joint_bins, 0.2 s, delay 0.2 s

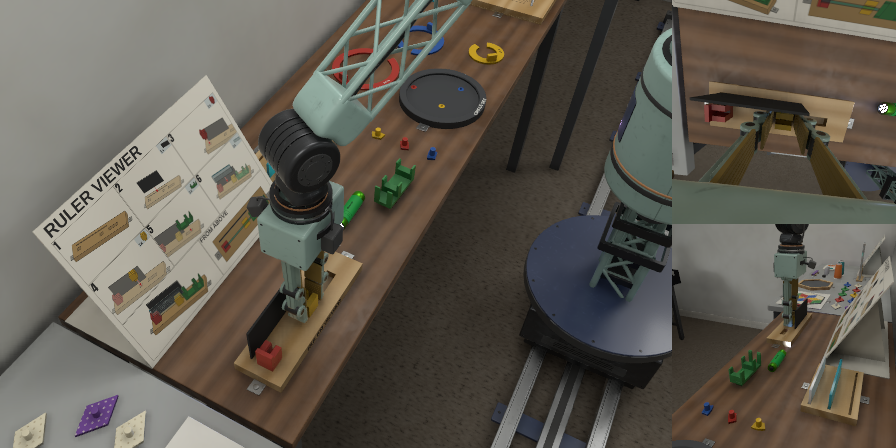R joints -60 58 74 0 47 60, 506 826 850, 0 0 -100, 0 -100 0, 42. Torso joints 143. Camera 144 1390 1806, 31 -58 -75, -88 -48 1

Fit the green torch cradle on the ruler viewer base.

129 116 142 128 126 114 61 128
